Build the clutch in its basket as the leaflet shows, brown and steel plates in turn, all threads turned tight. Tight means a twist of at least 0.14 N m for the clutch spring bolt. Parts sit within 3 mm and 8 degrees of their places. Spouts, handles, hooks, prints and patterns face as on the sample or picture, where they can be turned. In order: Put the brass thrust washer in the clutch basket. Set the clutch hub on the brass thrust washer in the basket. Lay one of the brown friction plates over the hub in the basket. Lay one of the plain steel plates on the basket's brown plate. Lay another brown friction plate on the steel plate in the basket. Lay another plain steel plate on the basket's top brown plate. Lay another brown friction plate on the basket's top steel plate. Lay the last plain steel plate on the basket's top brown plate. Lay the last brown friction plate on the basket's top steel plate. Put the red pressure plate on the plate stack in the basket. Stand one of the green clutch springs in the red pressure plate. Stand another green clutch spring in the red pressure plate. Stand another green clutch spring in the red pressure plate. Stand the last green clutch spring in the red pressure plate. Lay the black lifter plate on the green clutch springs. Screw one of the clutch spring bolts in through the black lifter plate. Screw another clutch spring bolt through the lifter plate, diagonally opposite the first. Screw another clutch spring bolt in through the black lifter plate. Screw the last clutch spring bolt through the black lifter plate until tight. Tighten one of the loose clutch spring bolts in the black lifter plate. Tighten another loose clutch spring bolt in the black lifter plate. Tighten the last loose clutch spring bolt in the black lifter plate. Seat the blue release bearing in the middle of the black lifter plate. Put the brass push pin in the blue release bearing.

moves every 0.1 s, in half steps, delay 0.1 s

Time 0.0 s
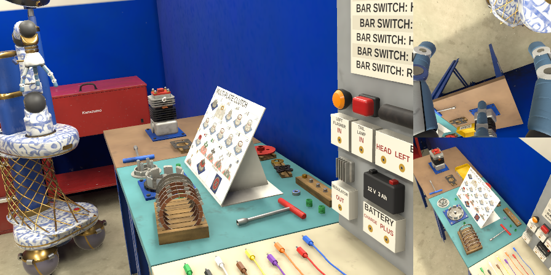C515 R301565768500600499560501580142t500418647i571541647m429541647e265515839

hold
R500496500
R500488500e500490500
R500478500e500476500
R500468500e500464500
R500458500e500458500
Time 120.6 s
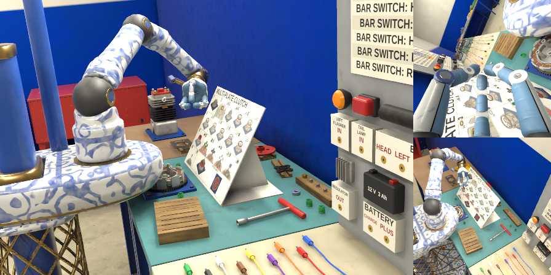C515 R482569617493520402501598520008t500487647i510506646m490506647e443509630

hold
R504490501502500499500
R510480505506498500500
R525464513518496503500
R542452523528492504500t500498500i502501500m498502500
R564452533542490506500t500492500i507504500m493504500
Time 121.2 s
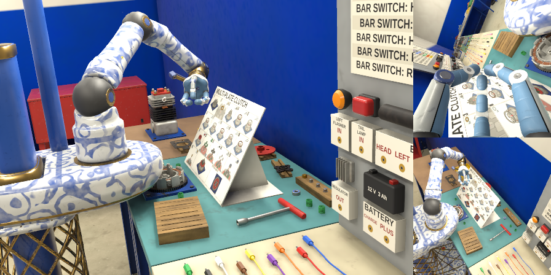C515 R484565619494525403500597525008t500487647i510506646m490506647e444506628

R580460543550488506500t500487500i512507500m488507500
R591468546554486507500t500483500i515509500m485509500
R595476547556484506500t500482499i516509500m484509500
R595490547556484506500t500482499i517509500m483509500
R593504547554486507500t500482500i517510500m483509500
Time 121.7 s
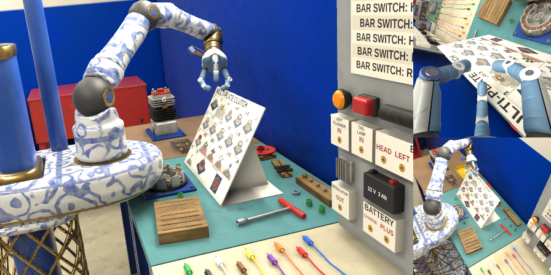C515 R505556630501563422490577563043t500469647i525515646m475515647e452499619

R586524543550488506500t500482500i517510500m483510500
R575542540545488505500t500482500i517510500m483510500
R561562536541490504500t500483500i516509500m484510500
R550578533539490503500t500487500i513510500m488507500
R538594530534492502500t500493500i508507500e522510489
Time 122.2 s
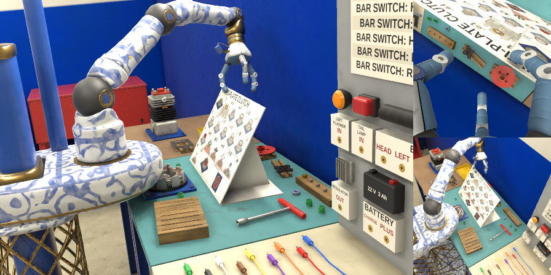C515 R525564641503589455479544587101t500441647i551528647m450529647e466503613

R529602527532494503500i504505500e519514494
R527608527530494502500i499503500e523518493
R527608527530494502500i495502501
R528608525527494500500i486498504
R502502499496500501500t500498500i477500507m498501500
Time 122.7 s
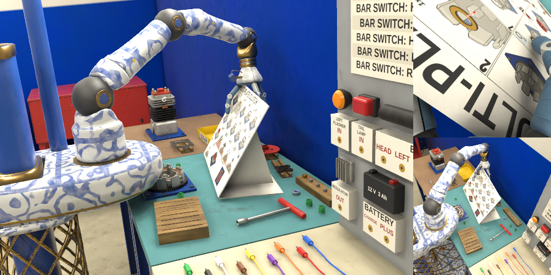C515 R532586650501598482470517594128t500434647i578535641m443533647e472507611

R510508505498500499500i474499506
Ri470499507
Ri468498506
Ri465496506
Ri463496505
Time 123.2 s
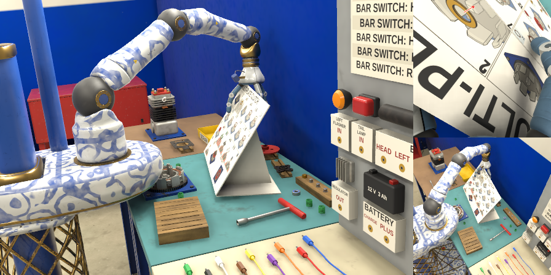C515 R533585651498599486468513594130t500432647i575536642m442534647e474507609

R504508501i460495505
R504506501i459492505
R504506501i457492504
R504506501i455492503
R504506501i453491502
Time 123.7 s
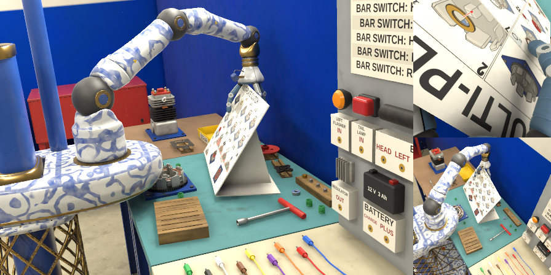C515 R532585651497599486468513594127t500432647i571536644m442534647e473507609

R504504501i452491501
R504506501i452492500
R506510500
R506508498i461490499
Ri464487500
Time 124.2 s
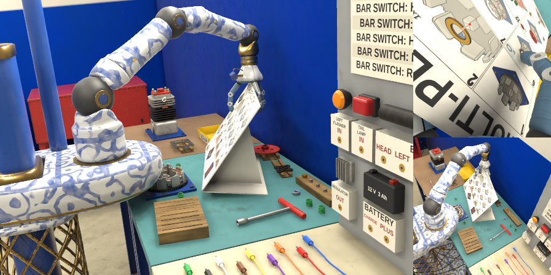C515 R531584651497599486467512594119t500432647i555539645m442534647e473505609

Rt500501500i481488502m501499500
R508508500t500502501i493488502m503498501
R506506500t500505501i492487502m507496501
R499502498496504493500t500505501i492488502
R493498496
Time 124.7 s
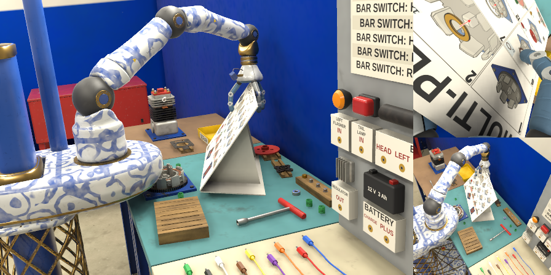C515 R531584651498599486468512594114t500435647i557536646m446531648e472505609

R487498498
R481496499
R479496500t500499500i493495501m499501500
R479494500500498500500t500498499i496498500m498502499
R484486501503496503500t500500499i496498500m499501499
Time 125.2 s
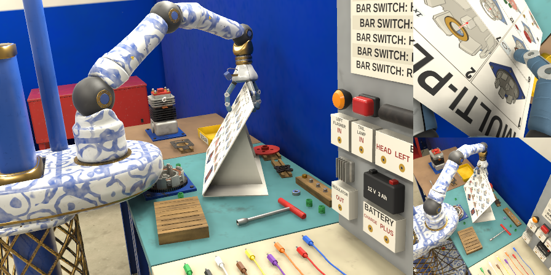C515 R527583651499599485469514594106t500437648i552530647m448530648e469501609

R488478502506492505500t500501499i501501500m499501499
R490474501509490508500t500507499m504497499
R490470501509488510500t500512500m509495500
R492468500510488512500t500512500m509494499
R494468500512488511500t500509500i501501499m510494500
